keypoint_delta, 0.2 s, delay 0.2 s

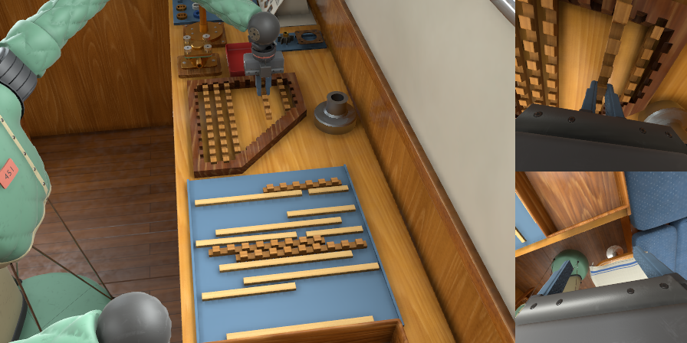R -147 796 330, 0 100 0, 2 0 -100, 110. L 18 965 1329, 0 100 0, 99 0 13, 15. Base. Camera 1871, 0 70 71, 100 0 0

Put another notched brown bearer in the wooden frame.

R501501499499500500499500500 L500504501486500498516500502 B500500500
